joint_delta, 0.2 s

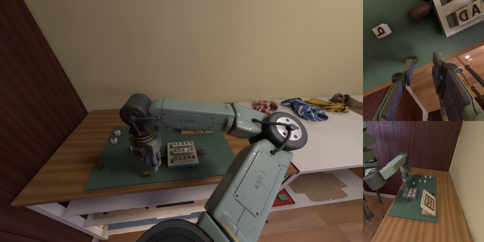R joints 58 104 -67 135 -64 95 108, 521 74 95, 1 0 -100, -45 -89 0, 31. Torso joints 592. Base. Camera 242 -10 514, 78 -9 -62, -11 -99 0

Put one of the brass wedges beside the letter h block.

R450476491517480505381500 B500500500
